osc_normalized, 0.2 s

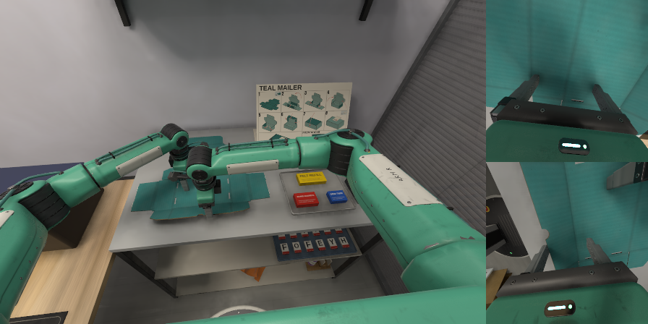R 503 70 50, 5 2 -100, 100 1 5, 77. L 661 167 15, 0 0 -100, -100 -2 0, 110. Base. Head -6 46. Camera 130 -8 626, 69 -7 -72, -10 -100 0

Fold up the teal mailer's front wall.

[0.016, 0.002, 0.027, 0.000, 0.000, 0.000, -0.36, 0.000, 0.000, 0.000, 0.000, 0.000, 0.000, -1.00, 0.000, 0.000, 0.000, 0.000, 0.000]
